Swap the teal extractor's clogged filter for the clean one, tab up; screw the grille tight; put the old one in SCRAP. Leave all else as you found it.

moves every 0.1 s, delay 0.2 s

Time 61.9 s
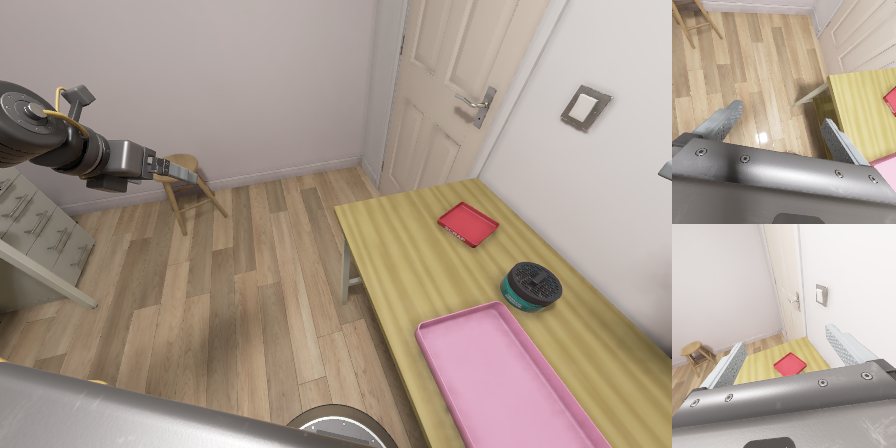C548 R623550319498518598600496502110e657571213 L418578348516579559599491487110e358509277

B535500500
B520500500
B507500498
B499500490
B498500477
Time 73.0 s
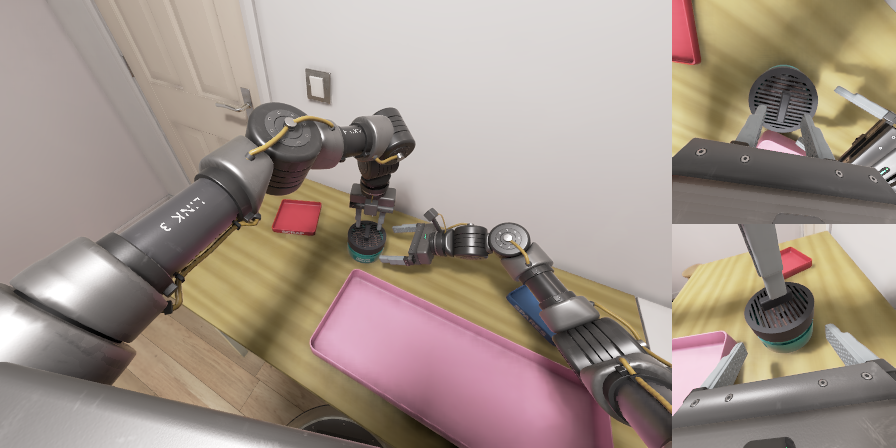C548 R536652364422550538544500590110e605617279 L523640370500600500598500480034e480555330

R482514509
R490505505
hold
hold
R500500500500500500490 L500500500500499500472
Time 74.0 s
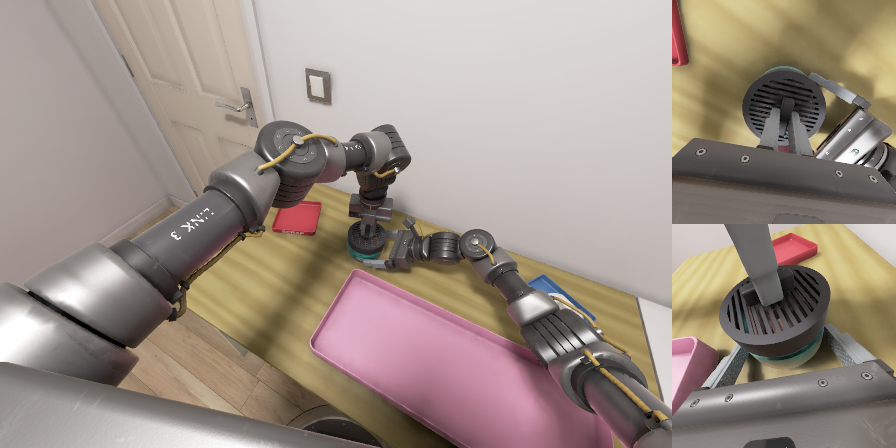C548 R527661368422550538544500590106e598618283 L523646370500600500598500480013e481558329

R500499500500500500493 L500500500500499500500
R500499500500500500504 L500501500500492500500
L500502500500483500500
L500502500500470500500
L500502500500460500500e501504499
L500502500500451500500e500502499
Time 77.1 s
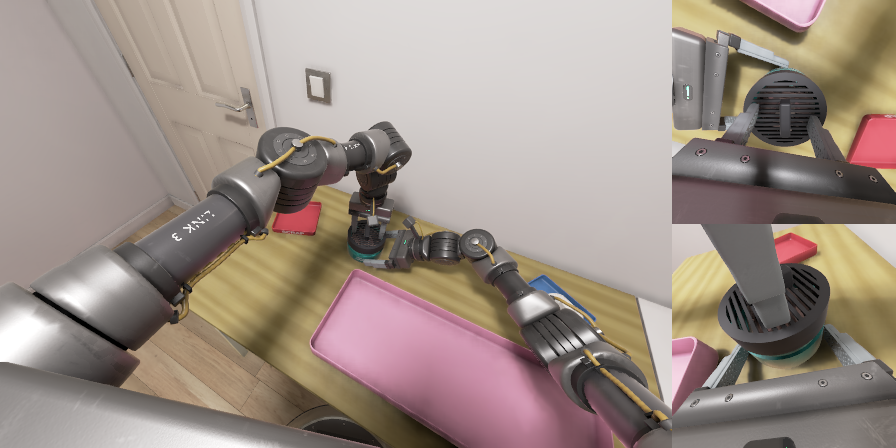C548 R527661368422550538544500590106e597618283 L523645370500600500413500550068e480558329

L500499500501562500500
L500500500500562500500
L499500500500561500500e500493501
L500500500500561500500e501498499
L500499499500561500500e499500500
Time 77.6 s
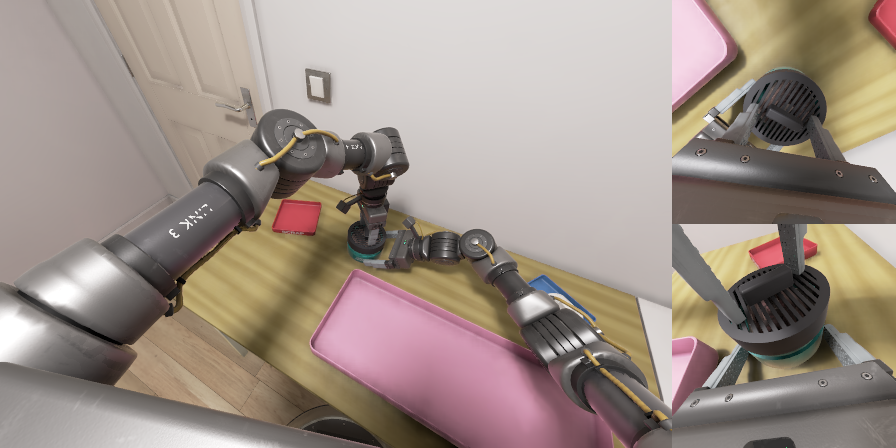C548 R527661368422550538544500590106e598618283 L523645370500600500498500600068e480553329

Re499501499 L500499499500562500500e499500501
L500500499500562500500e500500500
Re498496499 L500499501500562499460e499499500
L500501500500561500460e501501499
Re499498500 L500499500501558499460e499500500
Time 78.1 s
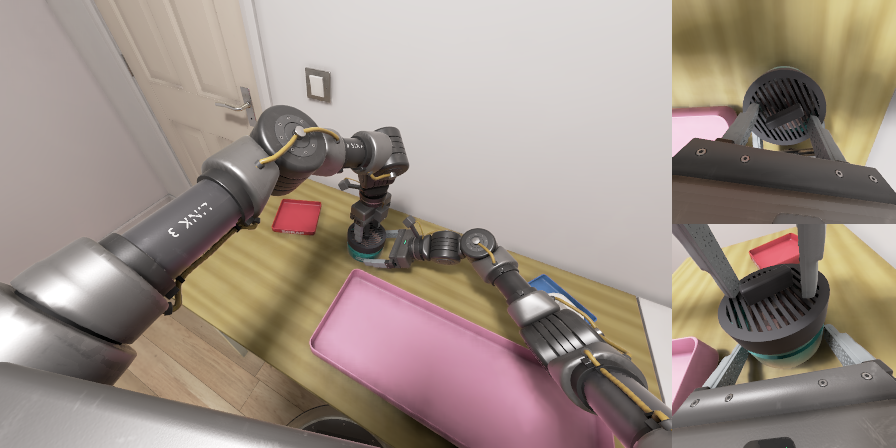C548 R527661368422550538544500590105e598618283 L523645370500600500584500554068e480552330

L500501499500540500500
hold
L499500499500504500500
L500499500501500500460
L500499500500500500460
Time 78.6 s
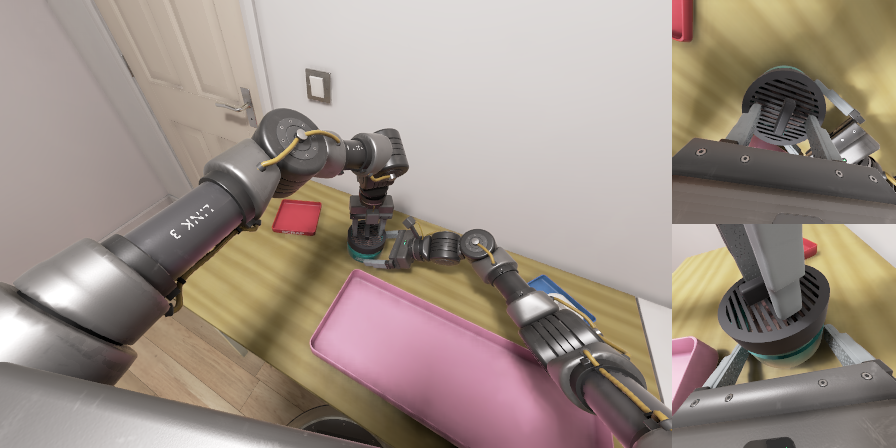C548 R527661368422550538544500590105e597618283 L523646370500600500600500501048e480553330

L500500500500499500466
hold
hold
R499499500500500500504
hold
L501500499500493500500
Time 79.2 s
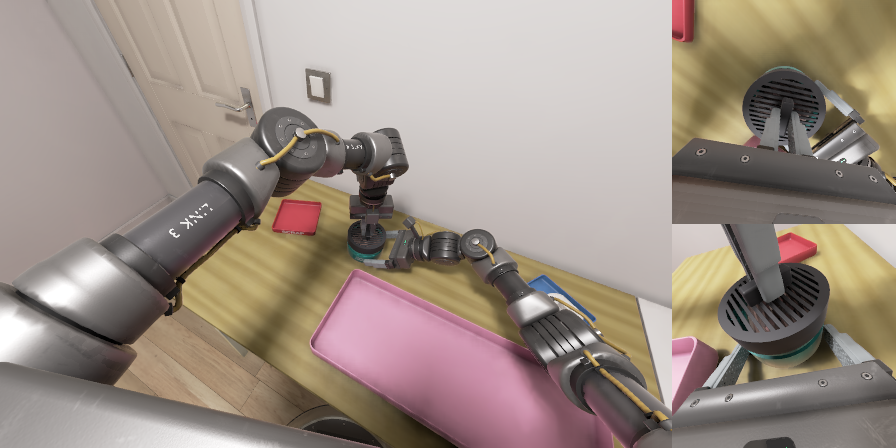C548 R528661368422550538544500590105e597618283 L523645370500600500600500501012e480553330

L501500499500480500500
L501500499500464500500
L501500499500452499500
L500500499500444499500
L500500499500442499500
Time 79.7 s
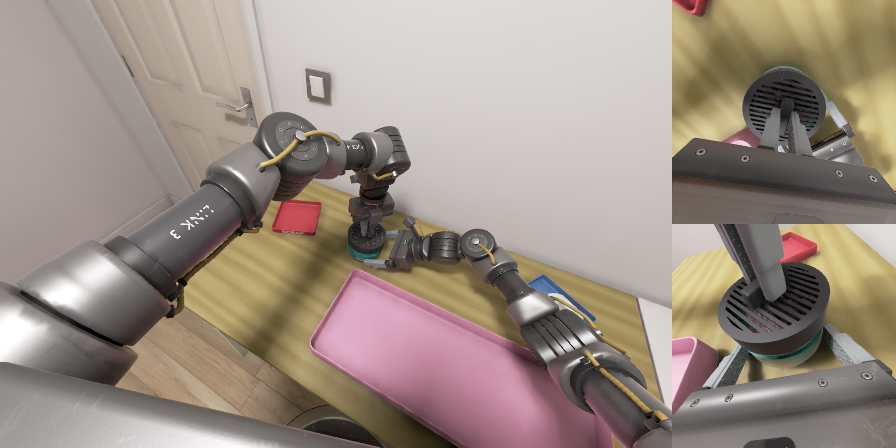C548 R527661368423550538544500590105e597618283 L523645370500600500591500541012e481555329

L500500499500441499500e500506500
Re500500500 L500500499499441500500e501502499
L500500499499442500500
L500500499499442500500e501501499
L500499499500441500500e498498501
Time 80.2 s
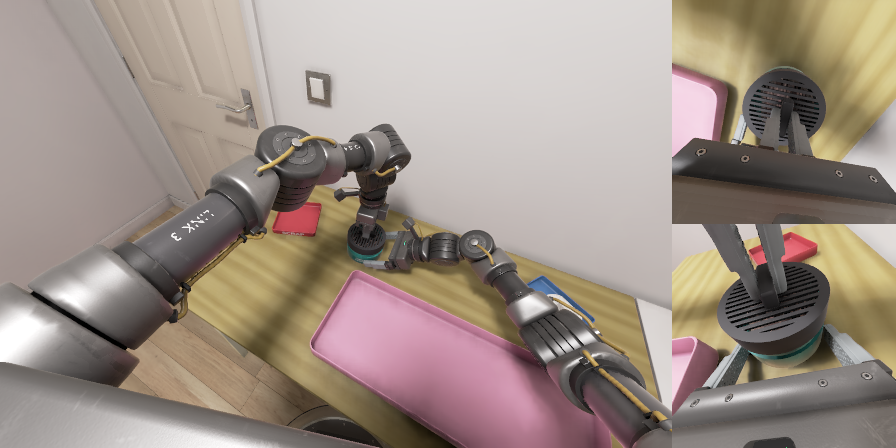C548 R527661368422550538544500590105e597618283 L523645371500600500519500598012e481558329

L500500499500442500500e499497501
L500500499500442500500e500499499
L500500499499443500500
L500500498499442500500e501501499
L500500498499442499500
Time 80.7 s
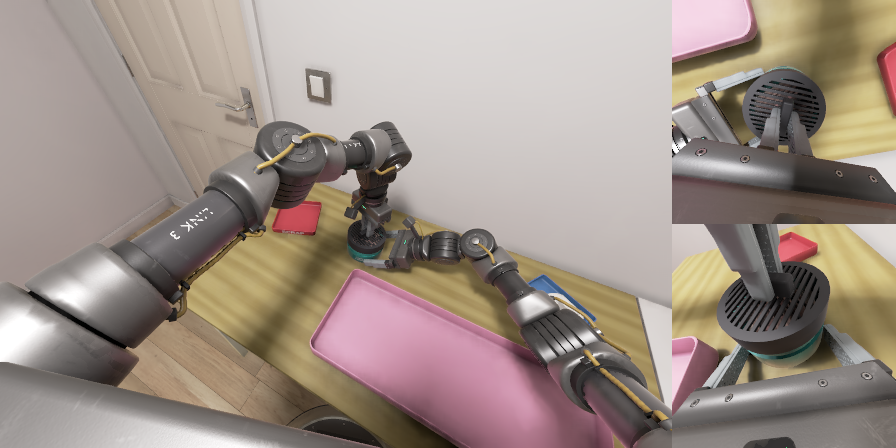C548 R527661368422550538544500590105e598618283 L523645371500600501429499571012e481558329

L501500498500444499500e498502501
L501500498499447499500
L501500498499458500540
L501500498499473499540
L501500499500487499540
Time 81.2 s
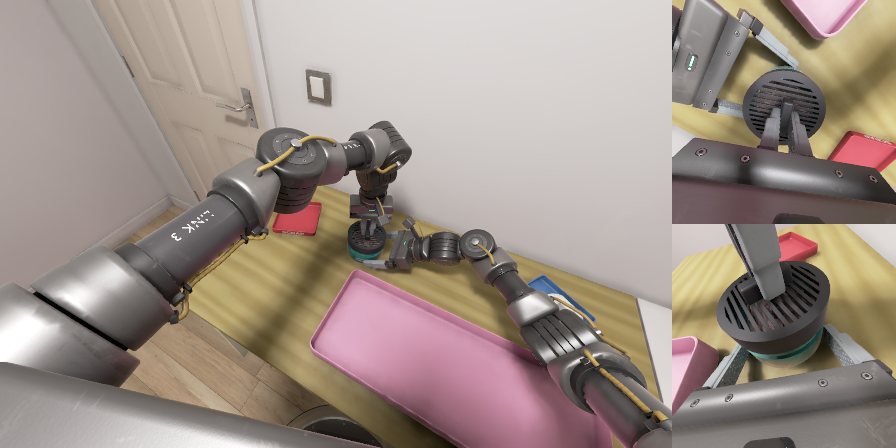C548 R528662368422550538544500590105e597618283 L523645371500600501401500490015e482561328

L499499501500495499538
L499500500500506500500
L500500499500521500500
L500500499500538500500
L500499500500551500500
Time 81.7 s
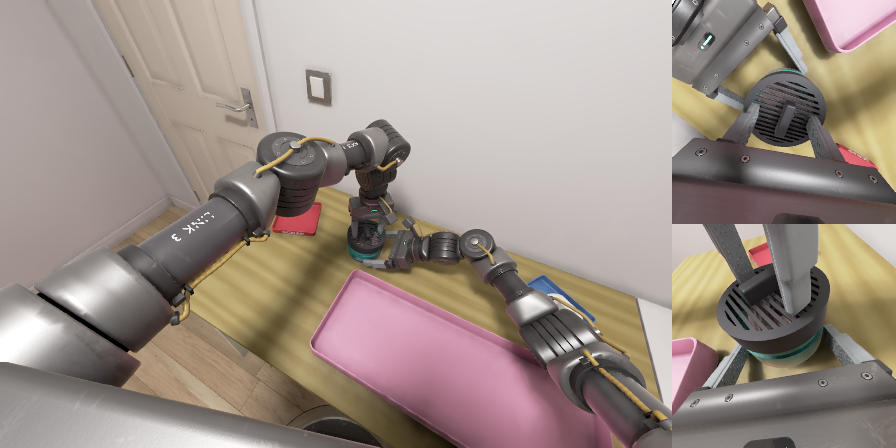C548 R527662368423550538544500590105e597618283 L523645370500600500401500489068e481561329

L499499500500558500500e496489502
L500499500500561500500
L499500500500561500500
L500499500500561500500
L499499500500562500500
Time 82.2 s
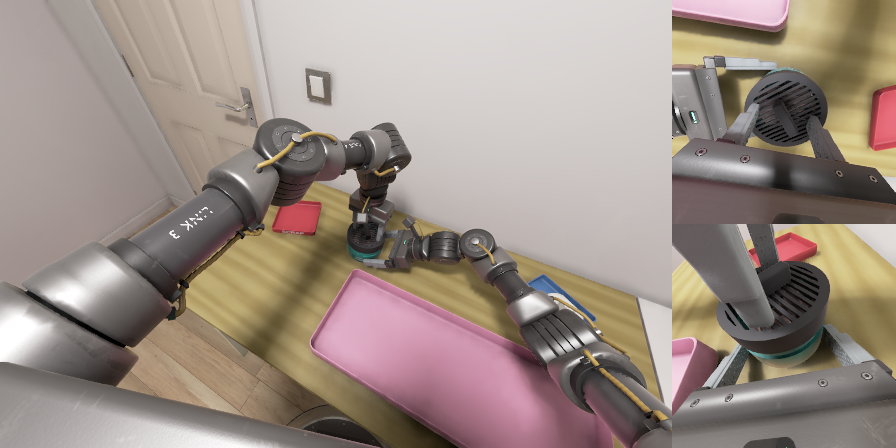C548 R527661368423550538544500590105e597618283 L523645370500600500432500573068e480556329

L500499500501562500500e499492501
L500500500501562500500e499497500
L500500500500562500500e500500499
Re500500499 L499500500500561500500e500500500
L500500499500561500500e500501500
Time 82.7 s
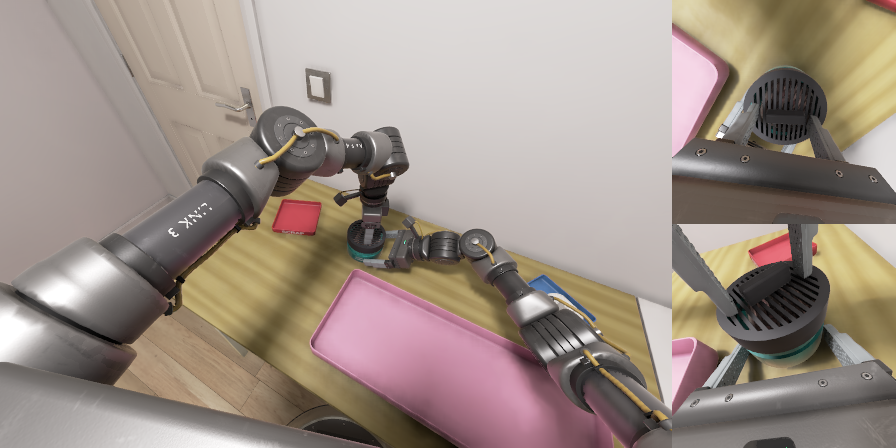C548 R527661368423550538544500590105e597618283 L523645371500600500528500596068e480552330

L500499500500562500460e500499499
Re500500499 L500500499500562500460e500501500
L500499500500550500460
L500499500500528499460
L499502499500502500461
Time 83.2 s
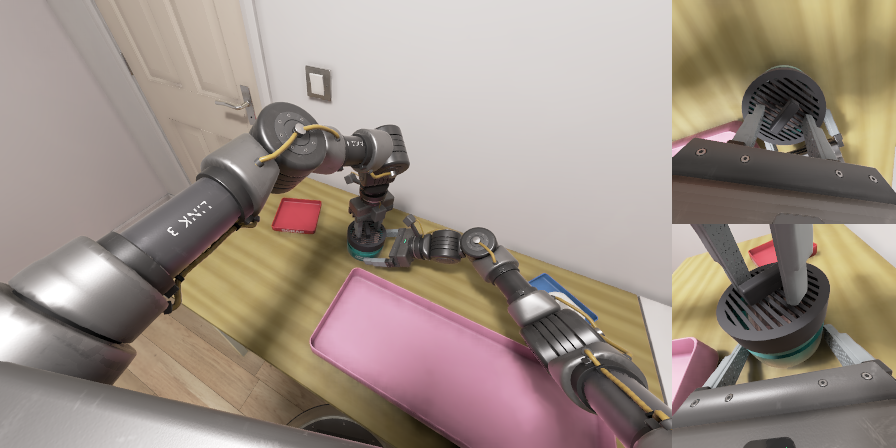C548 R527661368422550538544500590105e597618283 L523644371500600500596500530039e480552329

L499499500500480500500
L501499501500463500500
L501499500500452500500
L500499500500445500500
L500499500500443500500
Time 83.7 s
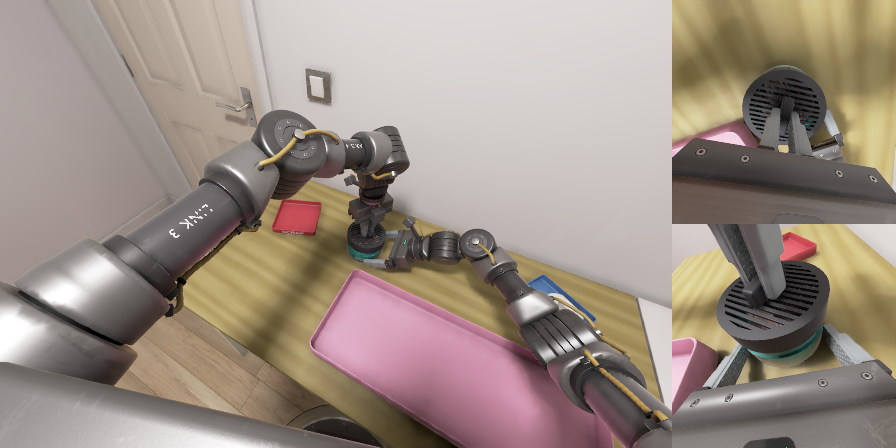C548 R527661368423550538545500590104e597618283 L523645370500600500581500559012e480555329

L500499500500442500500e502507498
L500499499500443500500
L500498499500443500500e498498501
L500499499500442500500e499497500
L500499499500443500500
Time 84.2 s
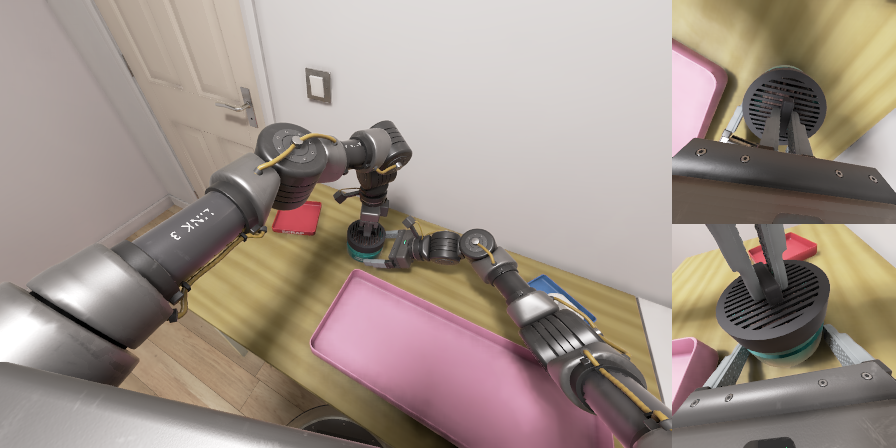C548 R527661368422550538544500590104e597618283 L523645371500600500499500600012e481558329

L500499499499443500500e501500499
L500499498499443500500
L500499498499443499500e497497502
L500499498499442499500
L500499498499443499500e500502500
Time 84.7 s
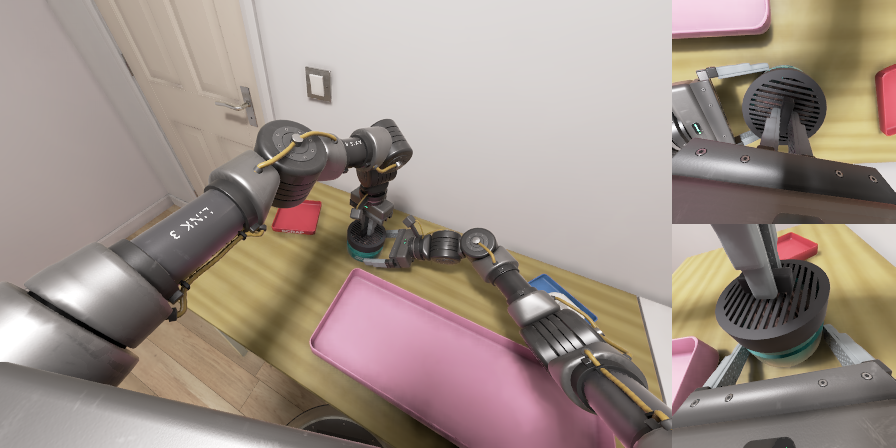C548 R527661368422550538544500590104e598618283 L523644371500600501418499557012e481558329

L500499497499454500500
L501496498499475500500
L501496498
L501497498499499499500
hold
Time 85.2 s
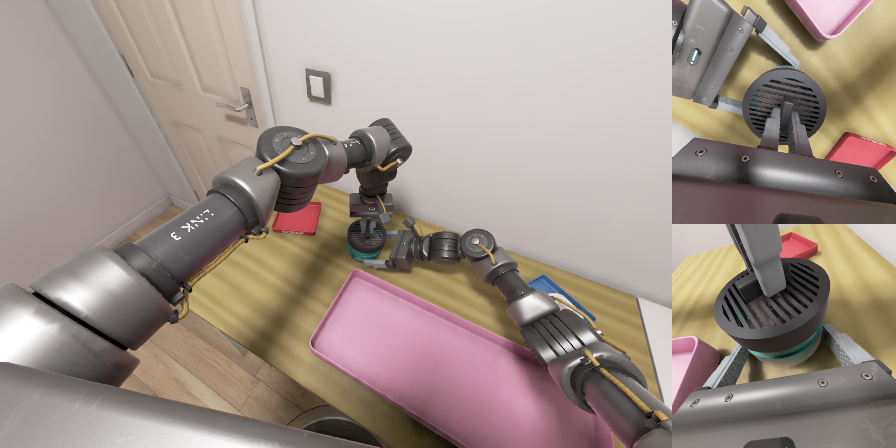C548 R527661368422550538544500590104e597618283 L522644371500600500400500499012e481559329

hold
R499500500500500500510 L500488498
L498477498500503500500
L486477498500511500500e473475515
R500498499 L470487498500520500500e455477520
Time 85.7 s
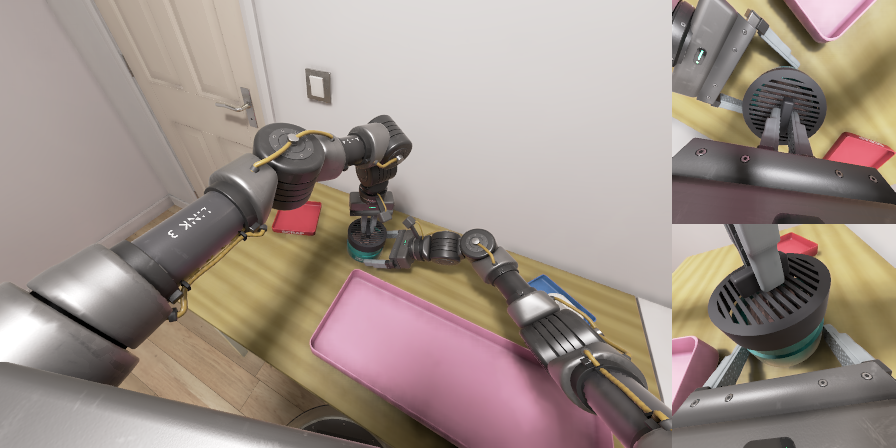C548 R527661368422550538544500590110e597618283 L523640370500600500400500500012e479556330

R503487498 L454496497499528500500
R506473497 L447498497499533500500
R507460497498498495500 L443499497500537500500
R505455497496495489500 L443499495500538500500
R498461501494491481500 L443499495500538500500
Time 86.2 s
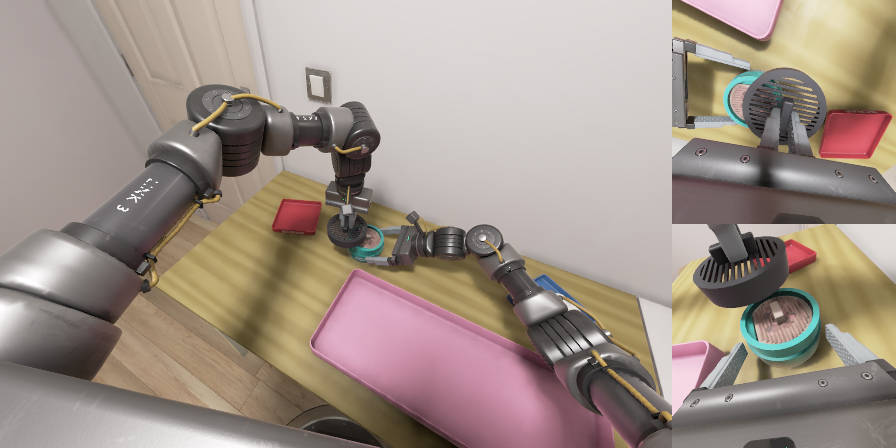C548 R529652367423552537543500590110e601616283 L502636369500600500410500544012e453547339

R491472504492488476460 L442500496499537500500e447485501
R486482506491487473460e471430556 L442500497499538500500e450484498
R488486506491488473460e464426551 L442500497500538500500e451485495
R493490505492491477500e463435540 L442499496500538500500
R496492504494493484500e467451526 L443500495500538500500
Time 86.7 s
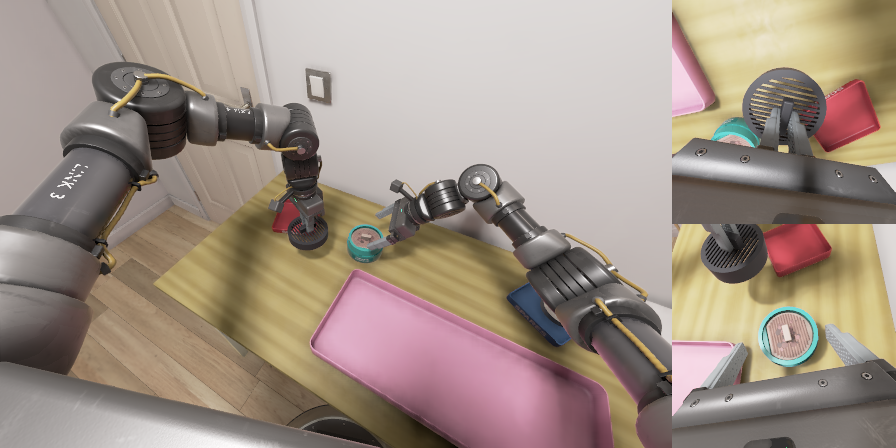C548 R526640369443581517526498596110e594588305 L475637368500600500455500589012e427541339

R498496502497496491500 L444503496500539501500
R499498501499498496461 L448509497500540501500
R500500500500500499500 L460520497500538500500e468512492
L474530498500535500500e481522497
L484535499500529500500
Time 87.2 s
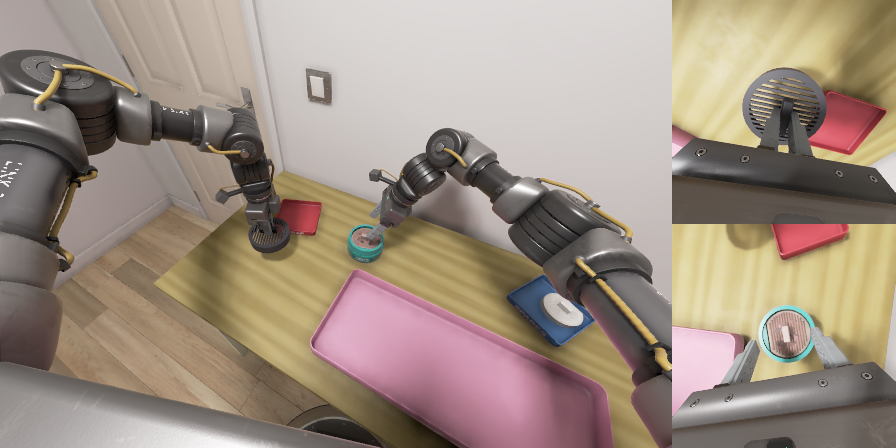C548 R525638370456589509520500598069e585575312 L449640366500600500518500598012e407539335

R500500500 L491533500501523500500
L496529500501514500500e497523501
L499525499e499523501
L500518499
L500511500500500500500
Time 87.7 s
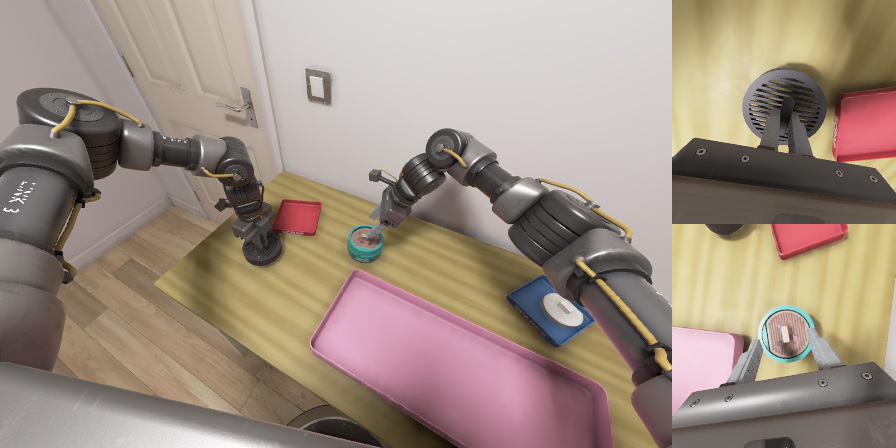C548 R525638370456589509520500598063e585575312 L444655366500600500549500587012e404551335

L501504500
hold
hold
hold
L500502500500500500528
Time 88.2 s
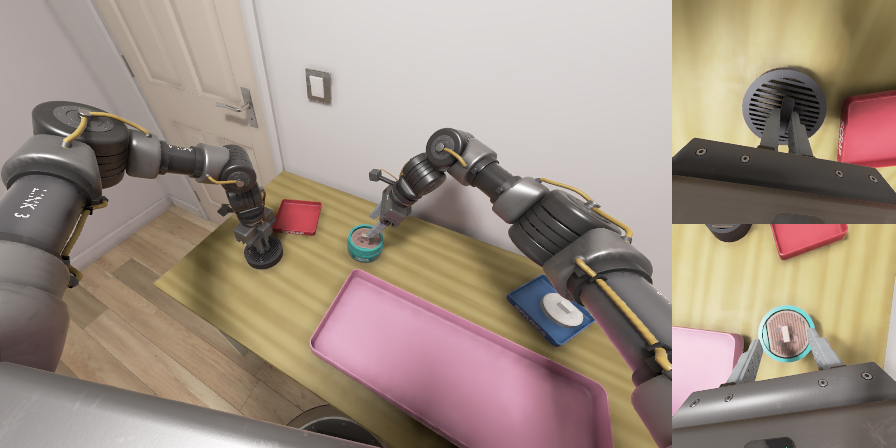C548 R525638370456589509520500598063e585575312 L445658366500600500549500587012e405553336

hold
hold
hold
hold
hold
hold
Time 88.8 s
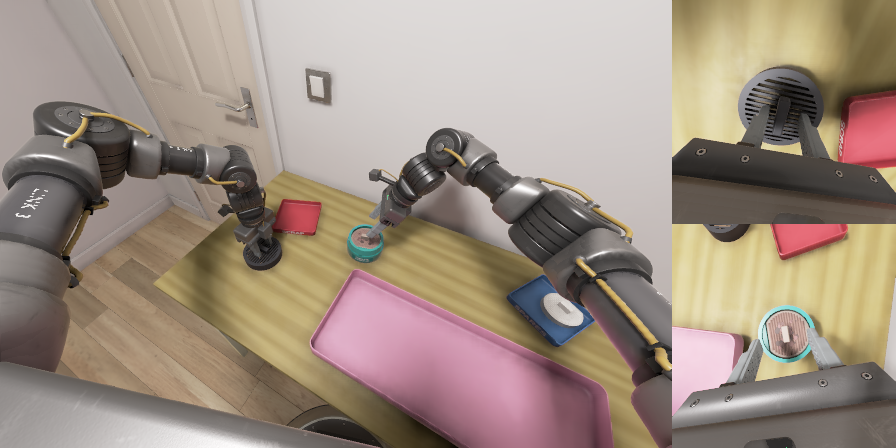C548 R525638370456589509520500598063e585575312 L445658366500600500549500587040e405553336

hold
R500500500500500500470 L500487500500501500509
L502476500501502499510
L511472501504509496500
L520478501507518493540
L531482502510527490540
L538483503514533488529
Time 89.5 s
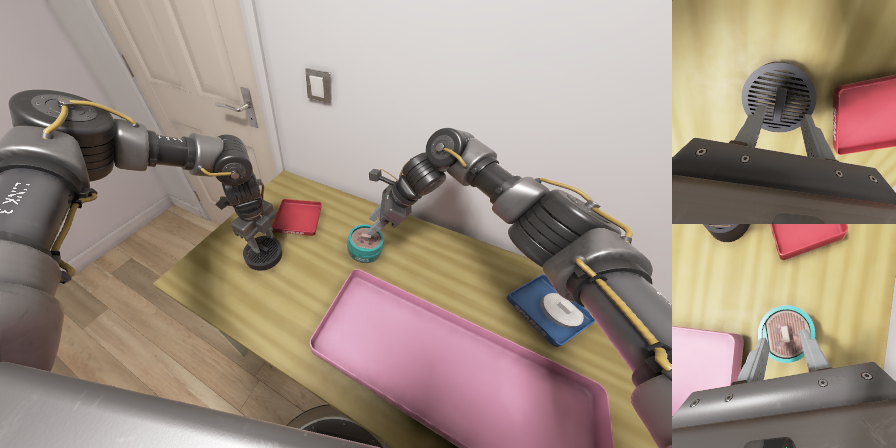C548 R525638370456589509520500598032e585575312 L448650366505600504559494581065e402547334

L546486502518537487500e489496495
L550489501521540487500
L554494501524541489500
L555497502528540490500
L555499502530538491500
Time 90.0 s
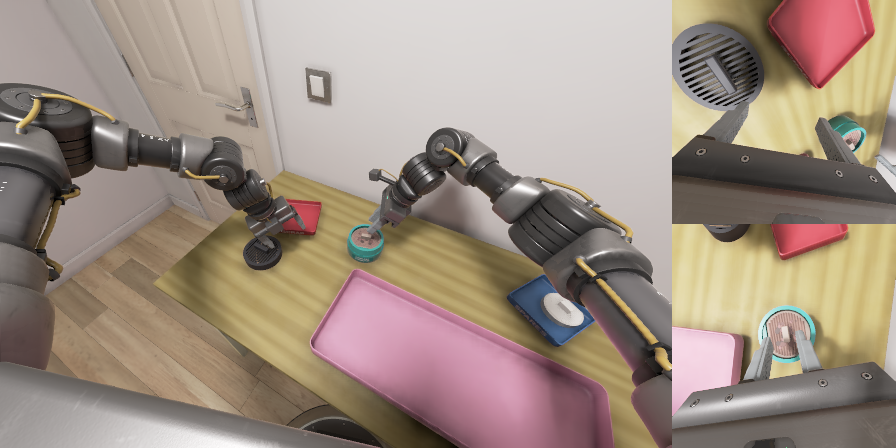C548 R525637370456589509520500598033e585575312 L470643367533592522589462525094e398547333

L555498502533536492500e505523503
L556498502536535494500
L554498501537532496500
L552498501538528497500
L548498501537525497500e514542500
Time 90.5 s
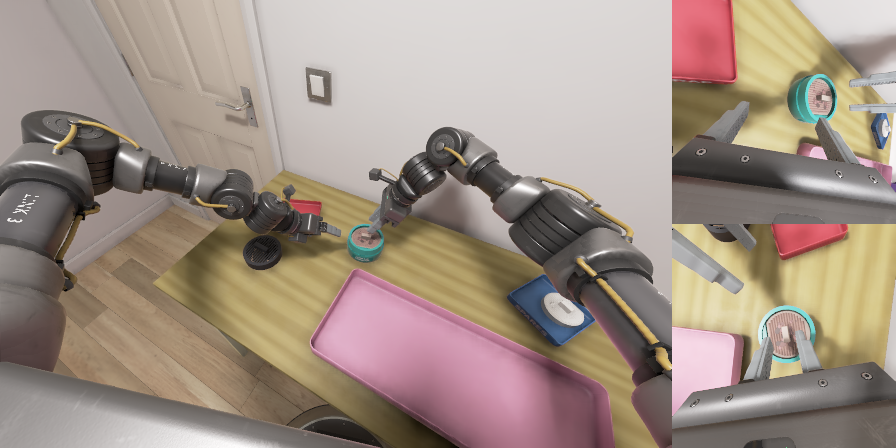C548 R525637370456589509520500598033e585575312 L497642368561570539577461450094e402558334

L540498500533520498500e513540498
L533498500528516498500
L525499500521511499500
L519500500515508499500
L510499500508504499500
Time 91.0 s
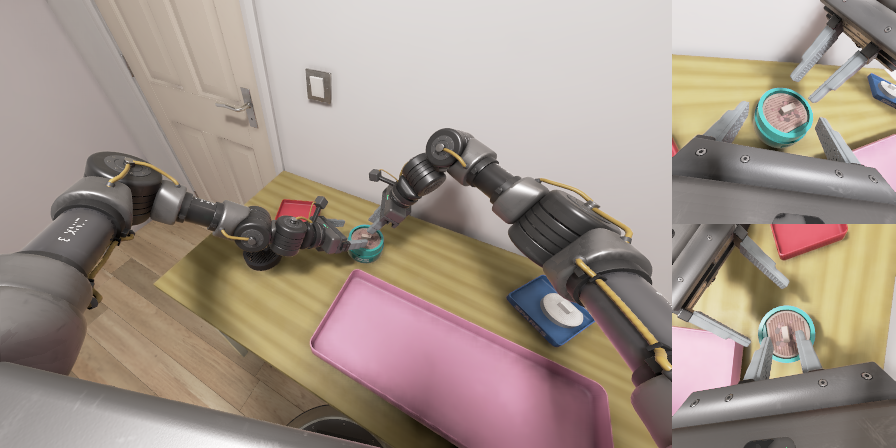C548 R525638370456589509520500598033e585576312 L515642368576546546554494416094e409574334

L503500499
hold
L500500499500500500500
hold
R499504500500501500500 L505503503
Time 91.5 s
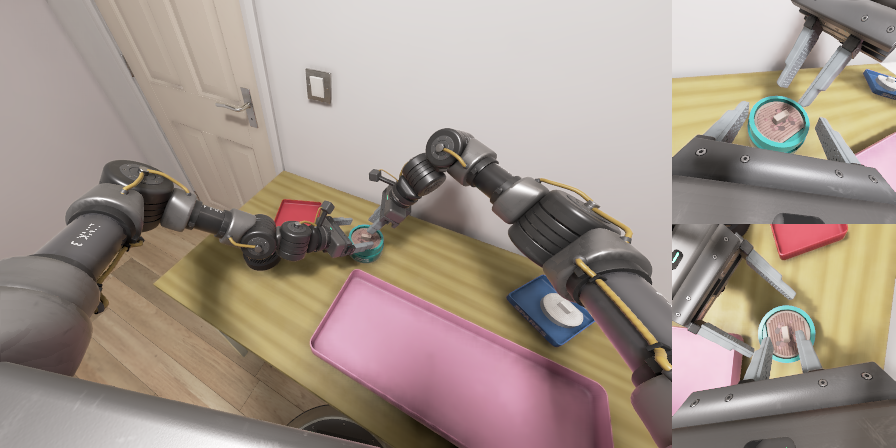C548 R525638370456589509520500598033e585575312 L518641368578542546551500414094e411576334

R496511501500502500500e499502500 L512507507
R493519501500503500496e497506499 L514512508
R492525502500503500500 L511516507
R494526502500502500491 L505516504
R497523501500501500500 L501512501
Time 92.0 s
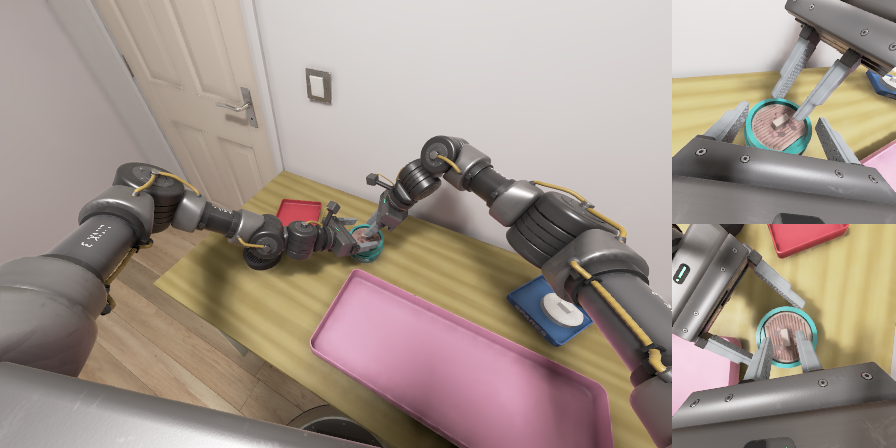C548 R522644371456589510523500597029e583577312 L522645370578542546551500414094e416579335

R499515500 L500507500
hold
hold
R500500501
R500500501500500500484
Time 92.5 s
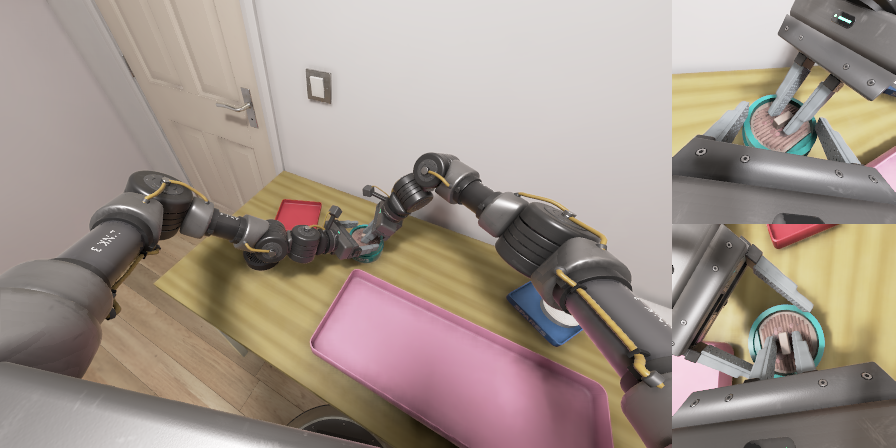C548 R522651371456589511524500597024e581581312 L523648371578541546551500414094e417582335

hold
hold
hold
hold
hold
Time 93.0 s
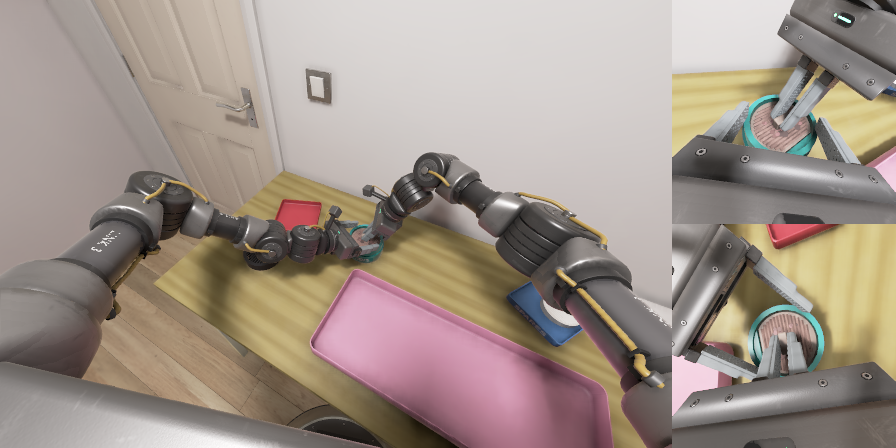C548 R522650371456589511524500597010e581581311 L523648371578541546551500414094e417582334

R500498501500500500496 L499505499
R500494500 L499509499
R500489500 L499512499
R500485501 L499514499
R500484501 L498515498
R500483501
R501480501
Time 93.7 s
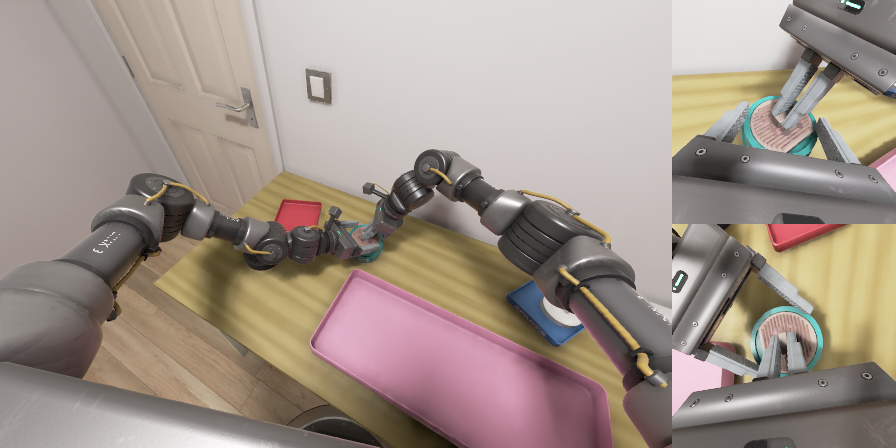C548 R522647371456589511524499597010e582579312 L523648372579539547551500414094e417584334

R501480501
R501487501
hold
R500502502
hold
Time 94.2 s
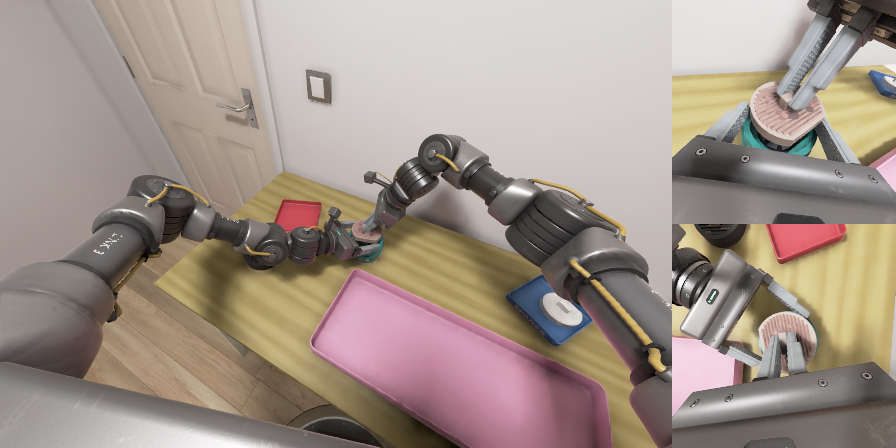C548 R522639371456589511524500597010e584575313 L523648372579538547551500414094e417584335

hold
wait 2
R501502503
R501502504
R501502504
hold
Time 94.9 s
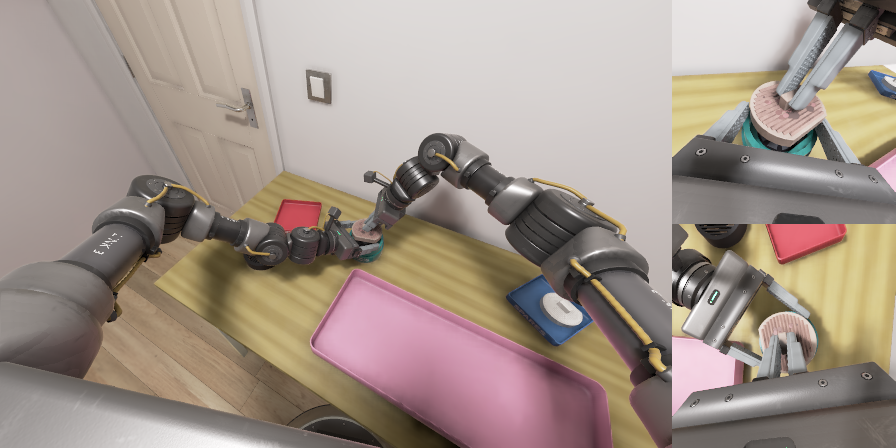C548 R522639371456589511524500597010e583575313 L523648372579538547551500414094e417584335

hold
hold
L499507499
L499498500498501504516
L496488499e496481505
L491480497498500502509
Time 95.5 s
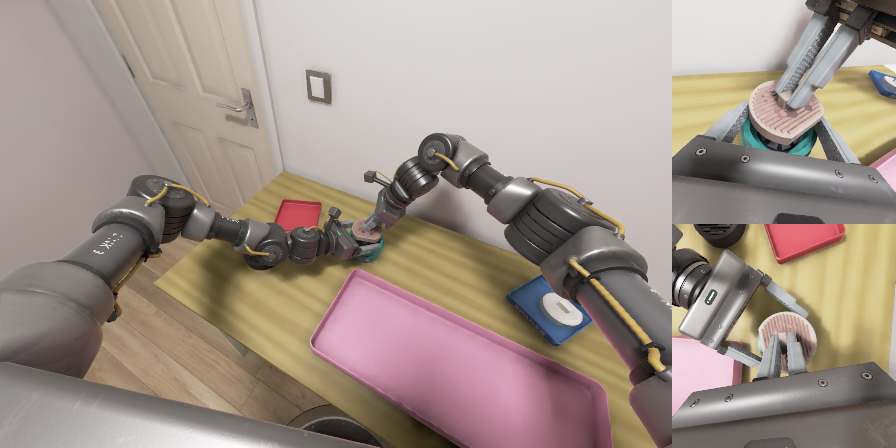C548 R522639372456589511524500597010e583575313 L523648371579540547551500414094e417583335

L476481489496498502500
L461488484492495503492
L452495488484491505500
R499500500500501500500 L452501495477487507490e472465497
R497501498500505500500 L448503500470483509500e479455499
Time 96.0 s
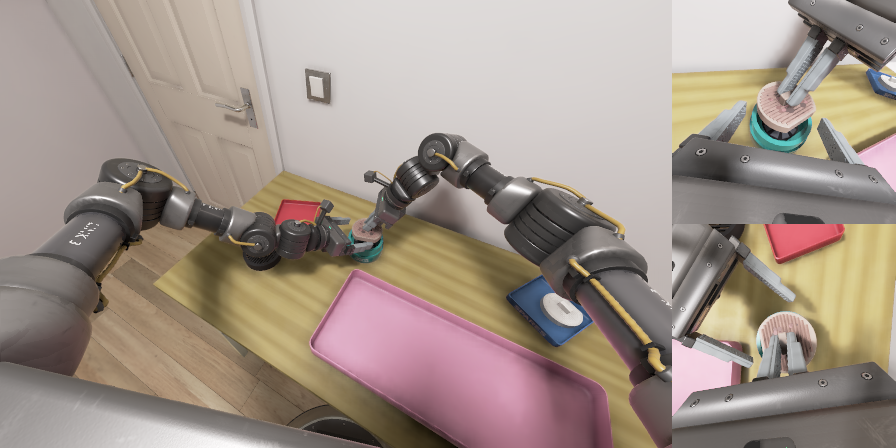C548 R522640372456589511524500597010e583575313 L512642367575547546554496416099e405572334

R493501494499510499500 L443504501467479511490e486454499
R485500489498516497500 L439503501466476512500e488456499
R478500484497523496500e496505500 L436503500466474514490e494460498
R470501480497530495500e491499502 L434502499468471515500e499464500
R466502476497537495500e481491506 L435502500471470517481e505470501
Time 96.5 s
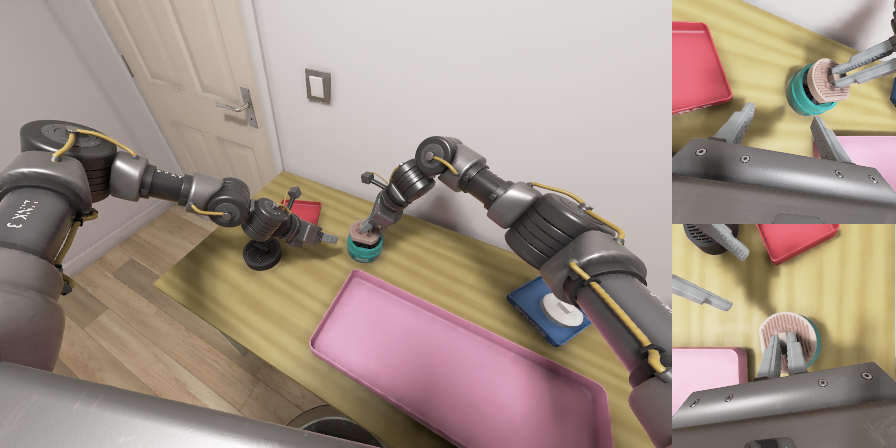C548 R517640369460590516539501592010e583578312 L486643367552578535579471447072e397552332

R462502473498541496500e466490507 L439503499474470518500e508482501
R460502471499544497500e453485509 L443506499477471518500e507494504
R461504472501546499500e443477508 L449508499481473516500
R464509474503546499500e436473505 L457510499484477514500
R474517481505542500500e439479500 L468508499489483512500
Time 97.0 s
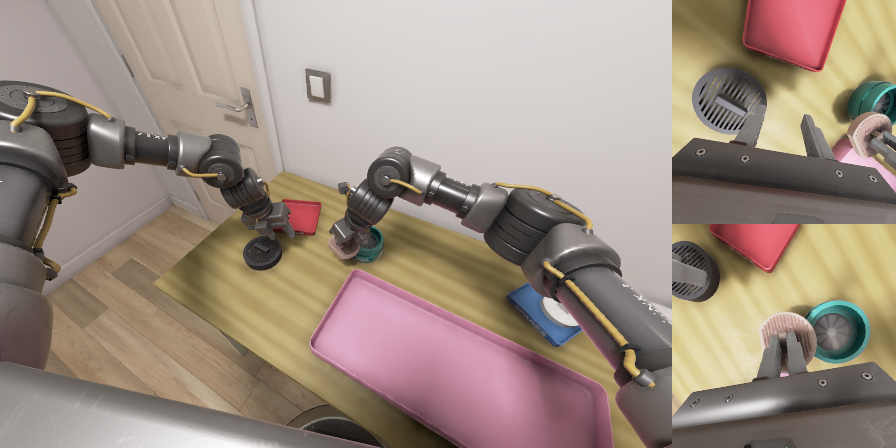C548 R500641357482593532586499550010e566572315 L456644367516598513599483502050e398545333

R483523487506536501500e445489495 L479507499493488509500
R491527492506529502500e460501493 L490504499496493505500
R495526495505522502500e469514491
R498526498503513501500e484518493
R499525499501506501500
